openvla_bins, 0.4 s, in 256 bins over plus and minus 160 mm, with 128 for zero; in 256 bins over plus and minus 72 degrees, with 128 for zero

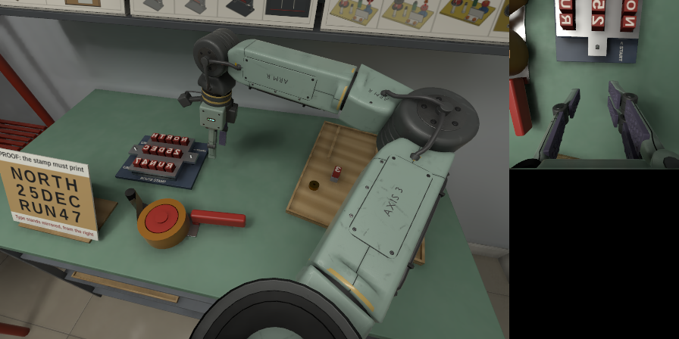R -105 -64 625, -15 62 77, 16 -75 64, 44. Base. Head 12 49. Camera 1336, 0 -65 -76

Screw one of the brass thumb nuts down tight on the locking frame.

212 143 115 127 131 120 94 128 128 128 128 128
